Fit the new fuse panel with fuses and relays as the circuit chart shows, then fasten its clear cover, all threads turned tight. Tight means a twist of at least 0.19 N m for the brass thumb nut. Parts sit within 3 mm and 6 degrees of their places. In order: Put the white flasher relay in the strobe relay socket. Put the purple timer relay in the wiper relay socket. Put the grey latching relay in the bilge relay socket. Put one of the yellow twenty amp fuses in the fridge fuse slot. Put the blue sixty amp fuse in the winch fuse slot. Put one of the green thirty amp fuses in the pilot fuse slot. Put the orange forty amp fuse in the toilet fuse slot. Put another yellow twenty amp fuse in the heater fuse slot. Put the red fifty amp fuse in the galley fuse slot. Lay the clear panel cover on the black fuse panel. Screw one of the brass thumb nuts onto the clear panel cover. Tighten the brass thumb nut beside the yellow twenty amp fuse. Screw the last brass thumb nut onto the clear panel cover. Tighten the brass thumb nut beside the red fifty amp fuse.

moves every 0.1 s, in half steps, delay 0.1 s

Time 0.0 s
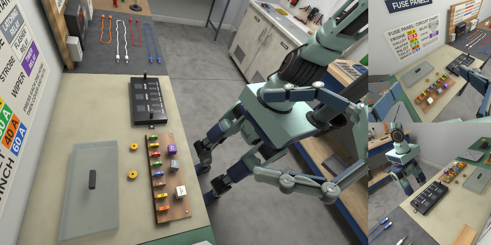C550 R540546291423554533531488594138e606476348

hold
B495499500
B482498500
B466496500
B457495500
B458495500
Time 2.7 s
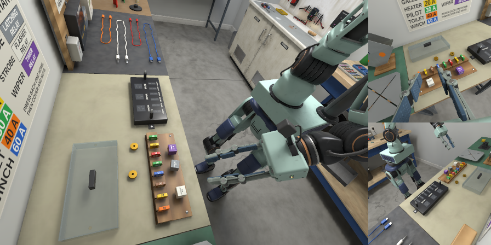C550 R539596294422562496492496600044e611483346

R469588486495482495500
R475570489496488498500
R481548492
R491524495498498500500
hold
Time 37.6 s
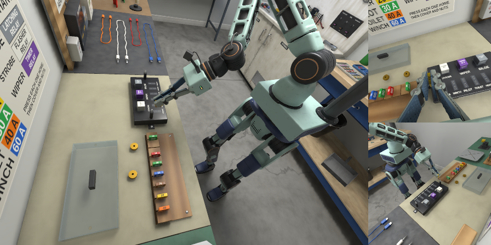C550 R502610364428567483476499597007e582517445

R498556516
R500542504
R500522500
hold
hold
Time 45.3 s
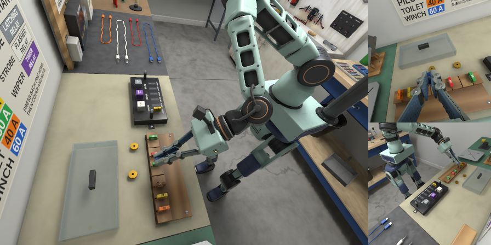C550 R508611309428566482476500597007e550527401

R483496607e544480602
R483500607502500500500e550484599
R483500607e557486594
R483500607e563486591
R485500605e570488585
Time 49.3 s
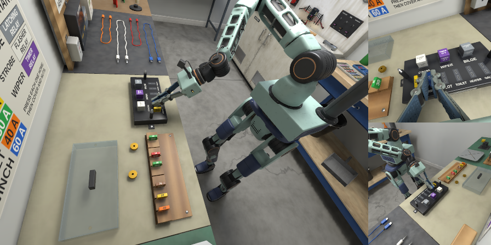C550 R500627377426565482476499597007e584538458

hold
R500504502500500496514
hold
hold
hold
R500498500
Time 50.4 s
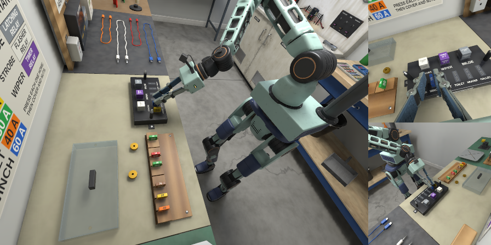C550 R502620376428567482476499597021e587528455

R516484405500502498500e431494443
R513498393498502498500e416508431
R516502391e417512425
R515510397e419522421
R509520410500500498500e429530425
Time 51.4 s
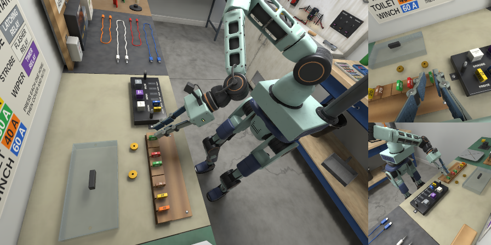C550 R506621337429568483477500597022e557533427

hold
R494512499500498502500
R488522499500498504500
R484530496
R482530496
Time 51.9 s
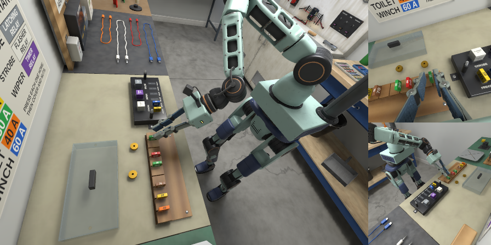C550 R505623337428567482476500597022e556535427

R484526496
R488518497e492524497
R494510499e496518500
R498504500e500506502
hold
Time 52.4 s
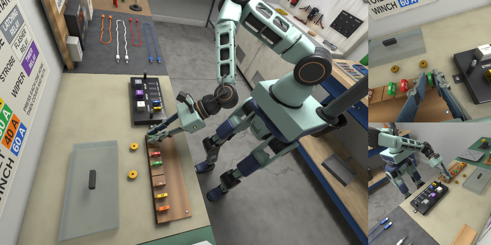C550 R501629336428567482476500597021e554541426

hold
hold
R500500500500500500478
hold
hold
hold
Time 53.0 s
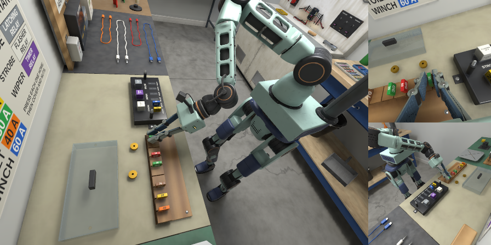C550 R501629336428566482476500597013e554541426

hold
hold
hold
hold
hold
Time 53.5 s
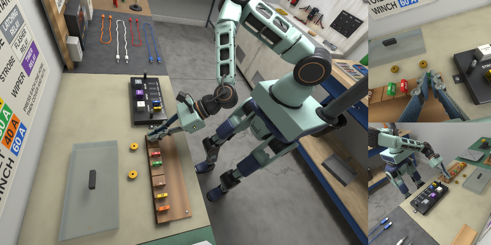C550 R501629336428566482476500597007e554541426

hold
R500476500
R500450502
R501424510500500500500e531438514
R499414522e545432528
R496432552e560440550
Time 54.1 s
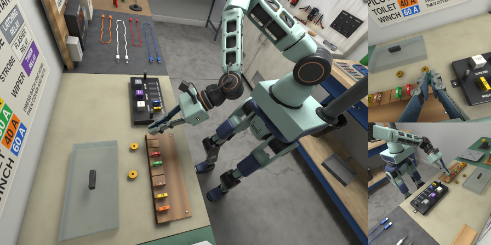C550 R501617338427566482476500597007e558532427

R492460584e572458569
R489484601e577476578
R489494603e577486574
R489500603e577490564
R489500605502502500500e578488556
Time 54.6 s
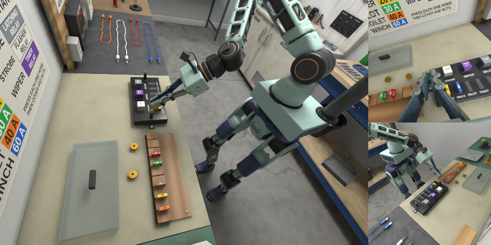C550 R500609362428566482475500597007e577522444

R491506604
R492514594
R494534564
R496552534
R496554514e487560525
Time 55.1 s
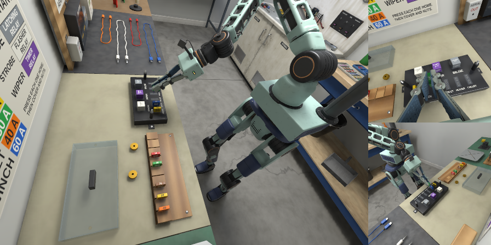C550 R498614385428567482476499597007e595522456

R500540502
R500522500
hold
R500500500
hold
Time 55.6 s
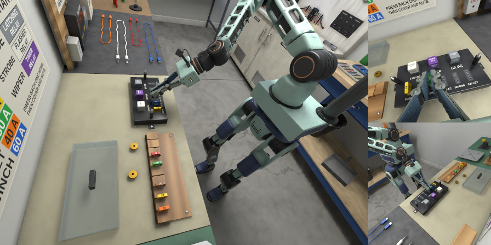C550 R498622386427567483476499597007e592532460

hold
R500504500
R500508500
R500510500
R500512500
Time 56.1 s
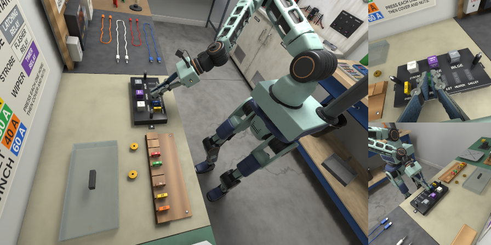C550 R498623385427567483476499597007e592532460

R500512500
R500512500
R500512500
R500514500
R500516500
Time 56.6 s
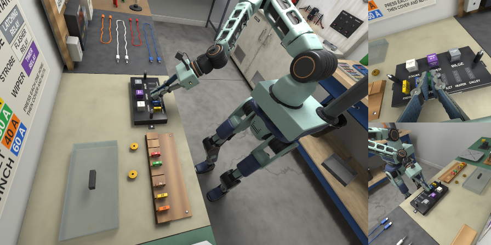C550 R498625385427566483476499597007e591535461

R500518500
R500522500
R500524500
R500528500
R500528500
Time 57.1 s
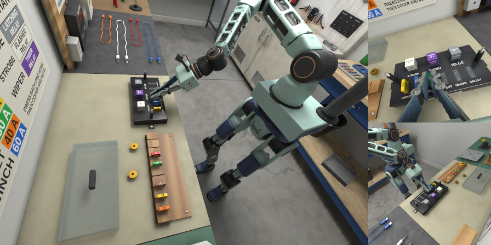C550 R498627385426565483476499597007e591538461

R500530500
R500534500
R496504500500500498500
R498502500
hold
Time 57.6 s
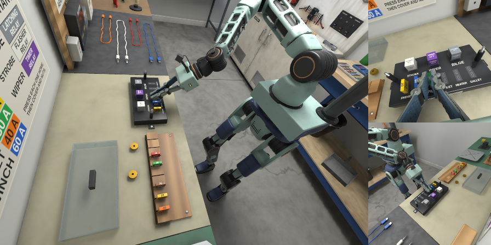C550 R498627385426565482476499597007e591539462

R498504500500500498500
hold
hold
R498500500500500500500
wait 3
R500500500
hold
hold
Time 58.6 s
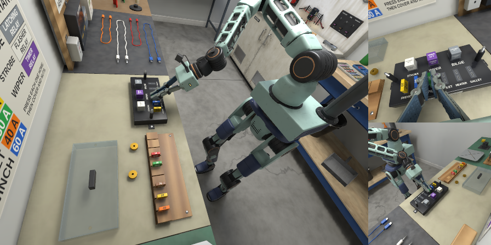C550 R498627385427565482476499597007e591538461

hold
R500500500500500500514
hold
hold
hold
hold
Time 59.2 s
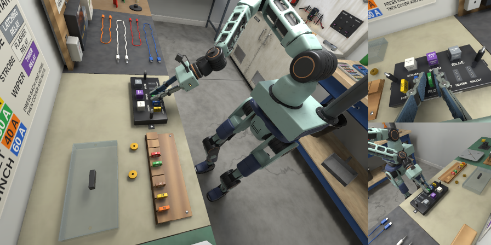C550 R498627385427565482476499597021e591538461

R502490500500500498500
R506472501500502496500
R513448492
R519430476
R525444449
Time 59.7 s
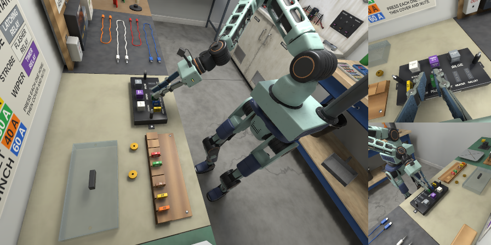C550 R500619384428567483477499597021e592530459

R524474418e456488466
R523494398e426516461
R523500396e418518449
R525500396e415516437
R525502394e415514423
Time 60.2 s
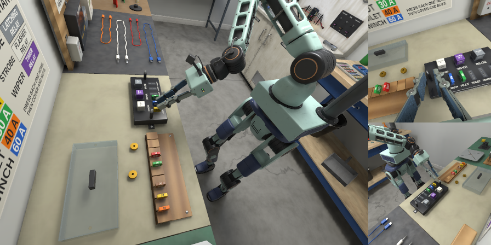C550 R506613361427567483477499597021e580525448

R525500396e422512418
R525500398e428514412
R523500398e433516405
R523500396e440514398
R525500394e449514395
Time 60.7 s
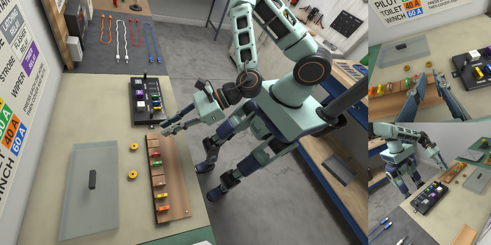C550 R511613332427567483477500597021e558529426

R525500396e457518394
R525502396e465520393
R523500396e475516392
R525500398e483516395
R525500396e491516394
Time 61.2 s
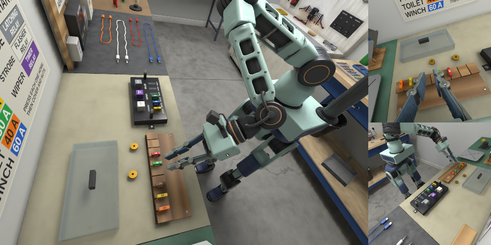C550 R517613303427566483477500597021e547533396

R522508402e496522401
R518520407e500530407
R510532433e501532432
R501540464e499530462
R495530489e498522486
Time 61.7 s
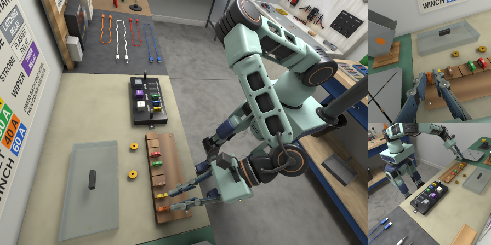C550 R521618280427567483477500597021e545540370

R496512498
hold
hold
R498502502
R492508497498500502500
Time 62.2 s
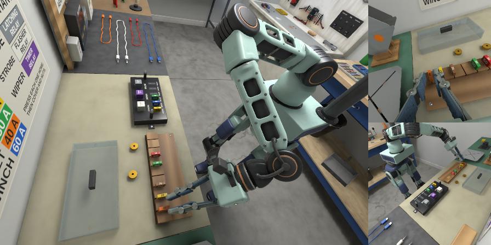C550 R520621280427566483477500597022e545543369

R485518494498500504500
R481526492500500504500
R479530493
R482526496e496520500
R488518497e496518503
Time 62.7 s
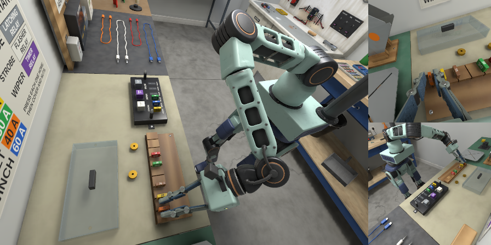C550 R516627278426565482477500597021e544546367

R494508499
R498504500
hold
hold
R502500500500500500478
hold
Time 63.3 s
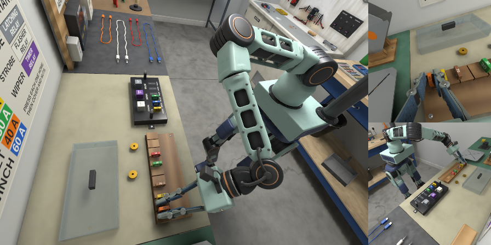C550 R514629278426564482477500597021e544548367

hold
hold
hold
hold
hold
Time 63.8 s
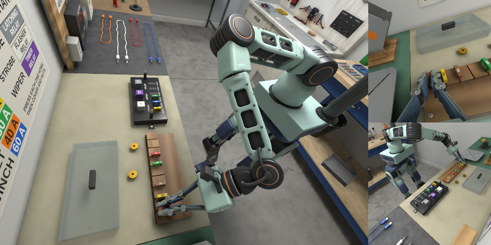C550 R515629278426564482477500597008e544548367

hold
R500476500
R498450502
R497426510e505454525
R495416522e505450541
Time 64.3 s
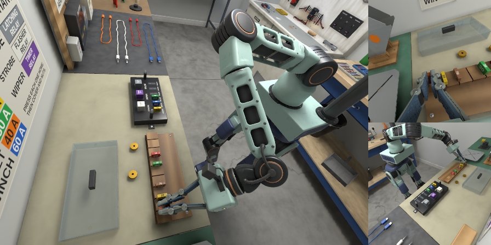C550 R515624278426564482477500597007e544544368

R490432551e502456565
R484458581500500500500e503460587
R480482596e504472599
R479496602e509476602
R479500602e516480601
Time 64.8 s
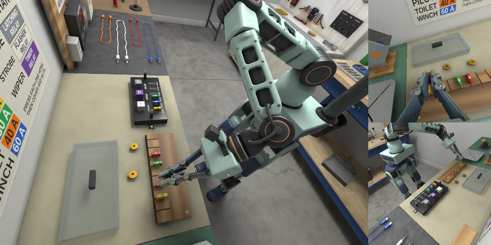C550 R512609295426565482476500597007e546533387

R479500604e521484603
R479500604e527488604
R479502602e536486601
R479500602e546482602
R479498602e552486599
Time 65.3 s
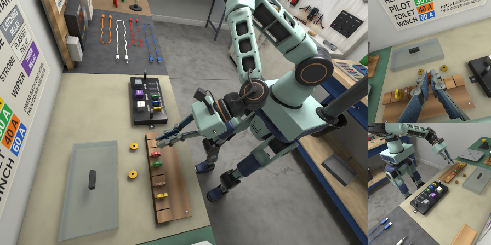C550 R507609323426565482476500597007e553529415

R479500602e559488594
R479500602e565488591
R481500602e572490586
R481500602e575490576
R479500602e578488568
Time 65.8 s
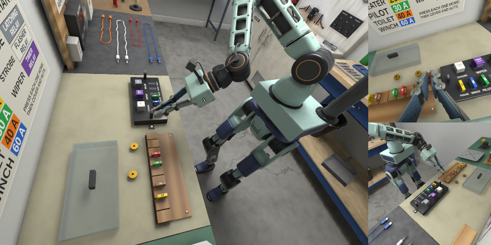C550 R503609351426565482476500597007e571526441

R479500602e579488560
R479500602e580488552
R479500602e575488542
R479506600502500500500e568490535
R483514591e553500527
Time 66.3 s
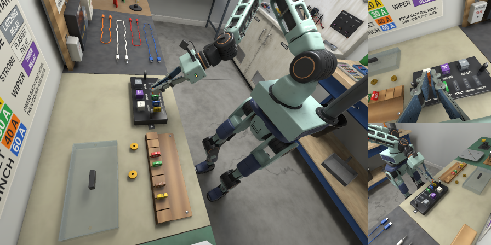C550 R498609379426565482476500597007e593522456

R488534561e527526528
R494552532
R497554512
R500538504500500500500
R502520500
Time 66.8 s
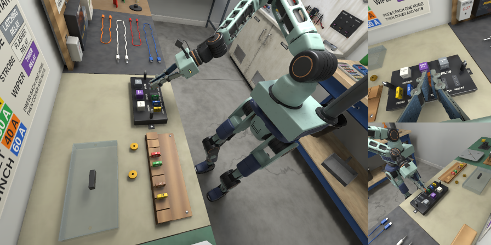C550 R496619394426565482476499597007e599531462

hold
hold
hold
R500502498
R500506498
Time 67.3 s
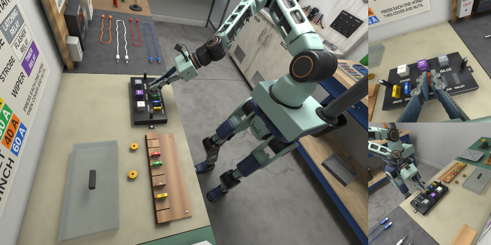C550 R496622394426565482476499597007e598533463

R502510498
R502512500
R500512500
R500512500
R500512500
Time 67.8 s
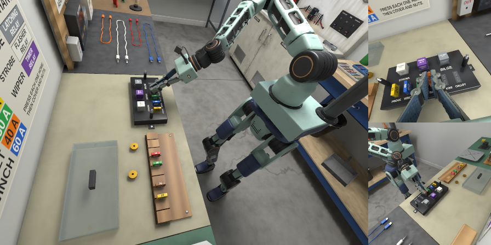C550 R496624394426565482476499597007e598536464

R500512500
R500514500
R500516500
R500518500
R500522500
